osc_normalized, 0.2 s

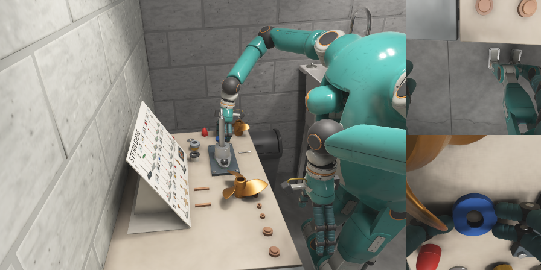R 433 -316 802, 21 9 -97, -19 98 5, 38, tips 0 -28 129, 12 28 131, -12 26 130. L 276 308 906, 0 0 -100, 0 -100 0, 126, tips 0 75 145, 12 -74 147, -12 -74 147. Base. Camera 535 842 1453, -2 -88 -47, -100 5 -5

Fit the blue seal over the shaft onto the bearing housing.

[0.000, 0.000, 0.000, 0.000, 0.000, 0.000, 0.46, 0.000, -0.009, 0.002, 0.000, 0.007, 0.005, 0.000, 0.006, 0.006, 0.000, 0.000, 0.000, 0.000, 0.000, 0.000, -1.00, 0.000, 0.000, 0.000, 0.000, 0.000, 0.000, 0.000, 0.000, 0.000, 0.000, 0.000, 0.000]
